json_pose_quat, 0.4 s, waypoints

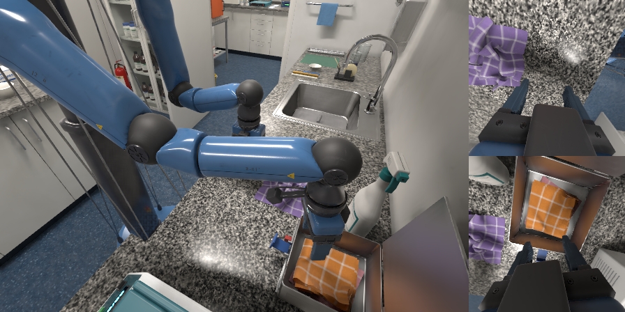R 688 -150 135, 11 0 -99, 36 -93 4, 61. L 449 106 91, 3 0 -100, -100 6 -3, 71. Base. Camera 614 -431 580, -28 70 -66, 93 38 1
{"right": {"position": [0.688, -0.150, 0.135], "rotation": [0.010, 0.982, 0.182, 0.052], "gripper": 0.061}, "left": {"position": [0.449, 0.106, 0.091], "rotation": [0.011, -0.685, 0.728, -0.011], "gripper": 0.071}, "base": [0.000, 0.000, 0.000]}

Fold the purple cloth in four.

{"right": {"position": [0.618, -0.094, 0.135], "rotation": [0.009, 0.919, 0.392, 0.034], "gripper": 0.065}, "left": {"position": [0.484, 0.125, 0.092], "rotation": [0.010, -0.697, 0.717, -0.010]}}
